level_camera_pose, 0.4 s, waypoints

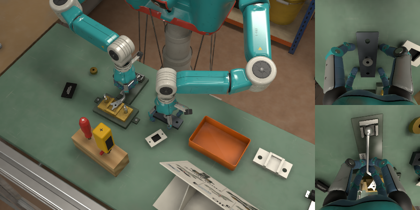R -134 1089 781, -1 100 -1, 11 -1 -99, 7, tips 0 -10 122, 10 0 122, 0 10 123, -9 0 123. L 15 1118 669, 0 100 0, 22 0 -98, 76, tips 0 44 123, 45 0 123, 0 -45 124, -48 0 123. Base. Camera 1130, -1 84 54, 100 2 0
R467772445499600499511499401007t500500500i500500500m500500500r500500500 L504779417500600500522500402076t500500500i500500500m500500500r500500500 B500500500

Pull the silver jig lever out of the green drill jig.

R467771445499600500511500401000t500514491i479500486m500478485r522500485 L504779417501600500522500402075t500501500r502500500
